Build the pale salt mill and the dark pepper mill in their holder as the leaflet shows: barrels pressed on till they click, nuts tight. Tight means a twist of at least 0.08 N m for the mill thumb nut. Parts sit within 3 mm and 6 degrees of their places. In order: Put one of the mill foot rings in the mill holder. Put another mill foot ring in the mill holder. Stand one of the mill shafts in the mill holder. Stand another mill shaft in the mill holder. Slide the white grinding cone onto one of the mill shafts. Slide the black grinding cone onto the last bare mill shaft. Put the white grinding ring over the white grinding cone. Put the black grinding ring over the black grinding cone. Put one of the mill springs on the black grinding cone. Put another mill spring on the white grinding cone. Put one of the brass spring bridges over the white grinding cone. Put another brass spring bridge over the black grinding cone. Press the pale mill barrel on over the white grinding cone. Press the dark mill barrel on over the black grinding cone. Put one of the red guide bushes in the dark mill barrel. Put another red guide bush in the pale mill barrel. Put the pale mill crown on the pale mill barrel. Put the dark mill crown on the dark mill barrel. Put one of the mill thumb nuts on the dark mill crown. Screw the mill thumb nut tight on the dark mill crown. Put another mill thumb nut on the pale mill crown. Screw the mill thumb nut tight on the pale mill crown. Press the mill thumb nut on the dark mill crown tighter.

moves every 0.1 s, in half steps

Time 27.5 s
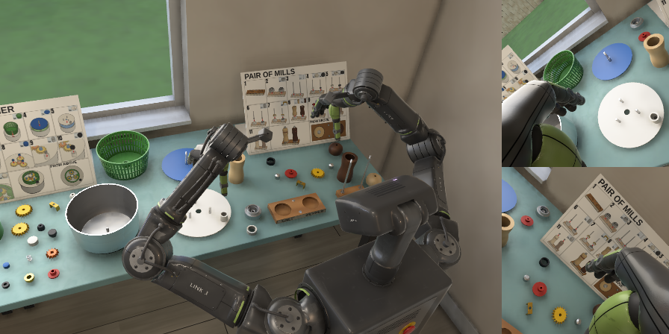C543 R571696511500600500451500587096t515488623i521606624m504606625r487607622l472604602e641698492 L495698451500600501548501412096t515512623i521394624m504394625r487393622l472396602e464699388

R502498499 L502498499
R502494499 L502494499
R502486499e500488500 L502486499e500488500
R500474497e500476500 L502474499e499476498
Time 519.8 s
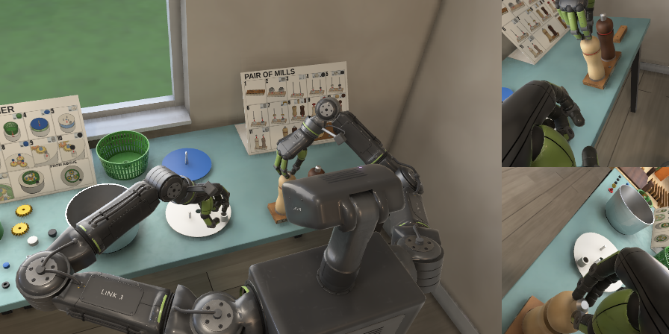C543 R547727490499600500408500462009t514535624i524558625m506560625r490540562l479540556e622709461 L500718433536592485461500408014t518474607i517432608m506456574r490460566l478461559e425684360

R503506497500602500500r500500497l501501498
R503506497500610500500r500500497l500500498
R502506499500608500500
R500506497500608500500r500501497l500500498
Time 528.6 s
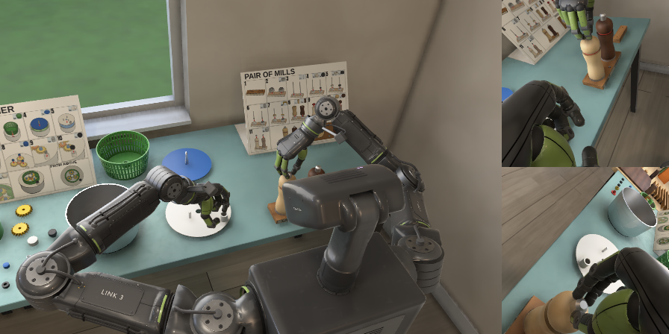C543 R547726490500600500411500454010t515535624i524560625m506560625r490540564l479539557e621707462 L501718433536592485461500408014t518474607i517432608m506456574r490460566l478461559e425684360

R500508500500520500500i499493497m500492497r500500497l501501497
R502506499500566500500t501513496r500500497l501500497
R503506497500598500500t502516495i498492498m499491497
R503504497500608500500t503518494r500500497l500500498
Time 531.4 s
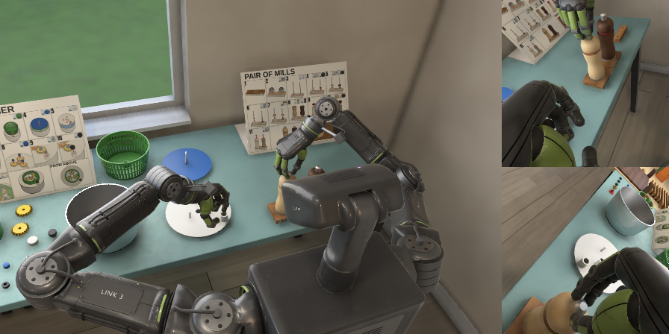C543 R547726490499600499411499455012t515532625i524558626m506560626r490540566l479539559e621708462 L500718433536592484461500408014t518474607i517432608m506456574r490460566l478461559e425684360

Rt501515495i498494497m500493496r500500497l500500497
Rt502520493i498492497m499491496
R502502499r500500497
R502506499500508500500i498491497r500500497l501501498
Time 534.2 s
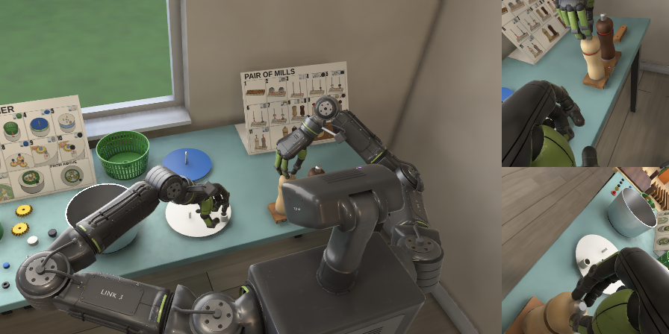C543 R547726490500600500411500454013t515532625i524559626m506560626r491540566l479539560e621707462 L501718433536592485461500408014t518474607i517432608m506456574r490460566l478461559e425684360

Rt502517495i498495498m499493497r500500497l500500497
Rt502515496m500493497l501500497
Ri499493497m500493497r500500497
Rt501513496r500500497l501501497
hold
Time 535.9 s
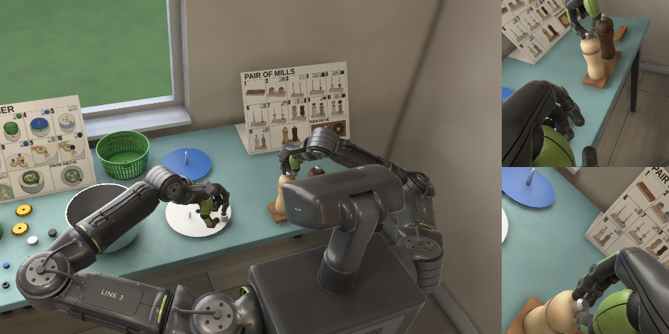C543 R547727490499600500458499591008t512535624i524558625m505559625r490542556l478542551e628710460 L500718433536592485461500408014t518474607i517432608m506456574r490460566l478461559e425684360

R503498497t501497500i500502500m500502500r500500501l500499500
R503496497t501496500i500504500m500504500
R502494499499482498500t501500500i500501500m500501500
R502492499500446500500t500498500i500502500m500502500
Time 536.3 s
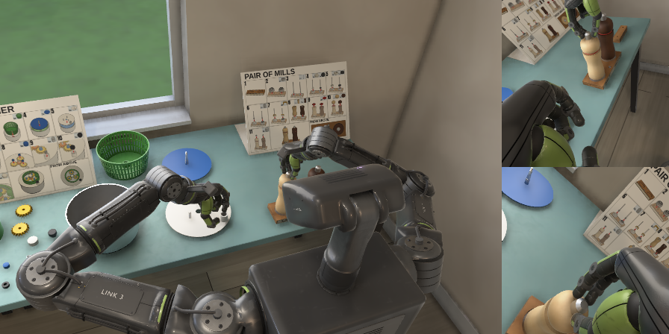C543 R547727490499600499454500589014t513532624i524561625m505562625r490542557l478541551e628710460 L501718433536592485461500408014t518474607i517432608m506456574r490460566l478461559e425684360

R503494497500420500500t501496500i500504500m500504500r500499502l501500501
R503496497500410500500i499505500r500499504l501499505
R503496500501424502500m501504500l501499504
R501498502503460503500t501498500l500499503
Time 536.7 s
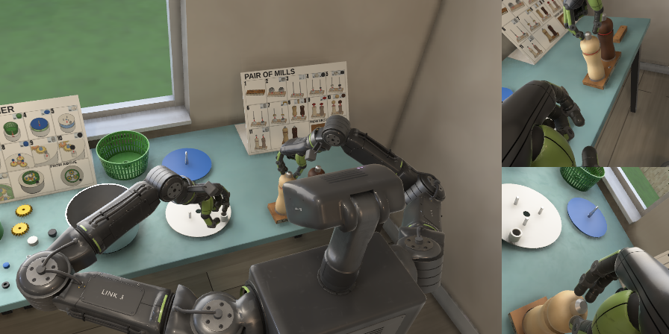C543 R547726490499600500413500550023t514528624i523565625m506566625r490541561l479540555e634710458 L501718433536592485461500408014t518474607i517432608m506456574r490460566l478461559e425684360

Ri500501500r500501504l500500502
R500498497
hold
Rr500500502l500500502
hold
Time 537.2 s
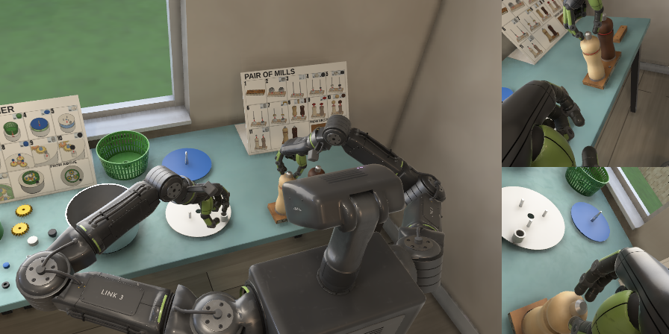C543 R547726490499600500412499548024t515527624i523566625m506567625r490541564l478540557e634710457 L501718433536592485461500408014t518474607i517432608m506456574r490460566l478461559e425684360

R502510499r500499501
R502522499499500498500r500499501l501500501
R502522499l501500501
R502518496
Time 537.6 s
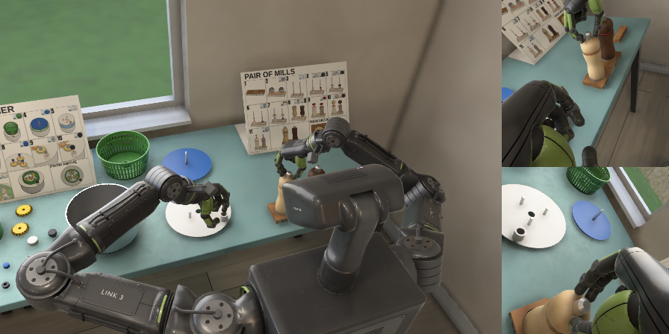C543 R547728490499600500412499548024t515527624i523566625m506565624r490540566l479539559e635711457 L501718433536592485461500408014t518474607i517432608m506456574r490460566l478461559e425684360

R505522496m500502501
R505526496t501507499i500497499m500499501r500500499
R505528496t502513497i499494498m500496500r500500497l500500497
R505530496t501509498i500496499m500498501
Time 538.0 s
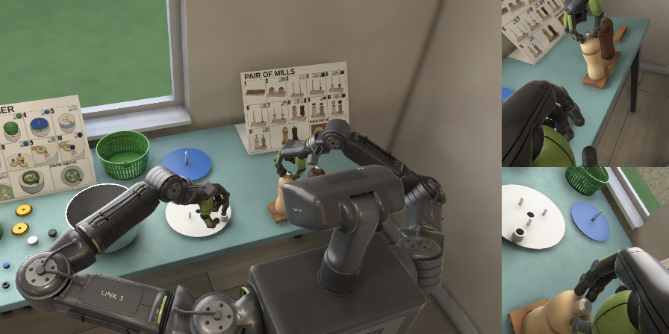C543 R547729490498600501413497548022t514527624i523564624m506565623r490540565l479539559e635712457 L501718433536592485461500408014t518474607i517432608m506456574r490460566l478461559e425684360

R505532496t501506499i500499500m500499502r500500497
R505534496r500501498l500501498
Rr500501498
R505536496
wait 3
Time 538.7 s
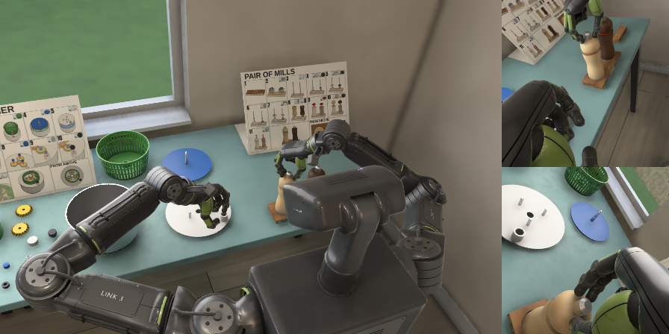C543 R547729490498600502413497549022t514528624i524564625m506565623r490541561l478541555e635712457 L501718433536592485461500408014t518474607i517432608m506456574r490460566l478461559e425684360

R503510500499500498500
R503516497495500497500l501499501
R503516497t501502499i500501500m500501501r500500501
R502510496t501496500i500506500m500505501r500500502l501499503
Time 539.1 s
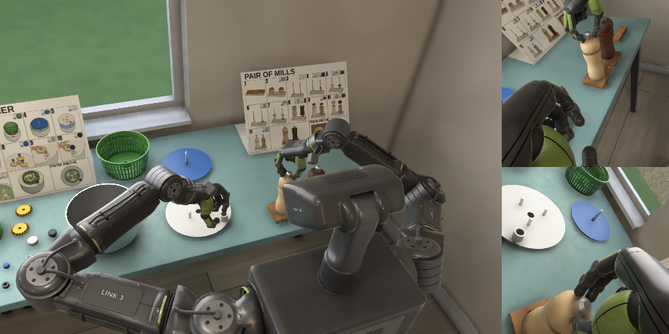C543 R547729490498600501413498549021t515529624i523564625m506565623r490541561l479540556e635712457 L501718433536592485461500408014t518474607i517432608m506456574r490460566l478461559e425684360

R502500496t500492501i500509501m500508502l500499503
R503490497t500491501i500508501m500508502r500500502
R502476499m500508503r500500502l500500502
R500464497m500502500r500500502
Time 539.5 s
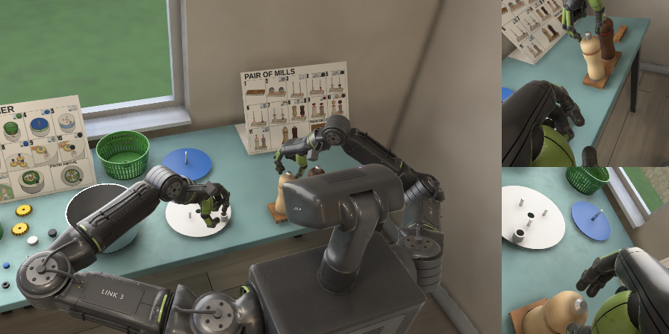C543 R547726490499600499413499548038t515520624i524573625m506574626r490541565l479539559e634711457 L501718433536592484461500408014t518474607i517432608m506456574r490460566l478461559e425684360

R500474497t500499500
Rr500499501
hold
hold
Rt505503500i501504500
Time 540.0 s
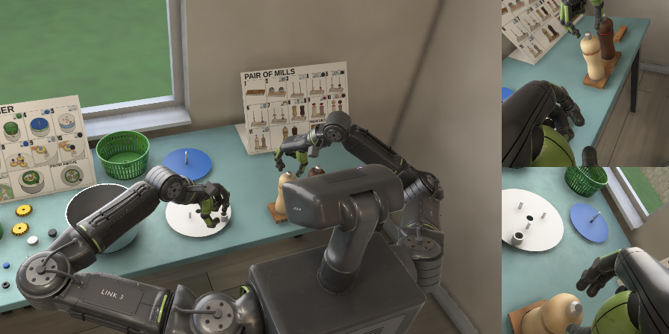C543 R547724490499600499413500549039t515520624i524573625m506574625r490540566l479539559e633709458 L501718433536592485461500408014t518474607i517432608m506456574r490460566l478461559e425684360

Rt529517498i502523499m500513503r500500505l500500501
Rt549537485i503546491m500539502r498509535l499500516
Rt548556469i502555480m499558492r493551554l492521540
Rt522564456i501546474m498560479r492596532l483564537
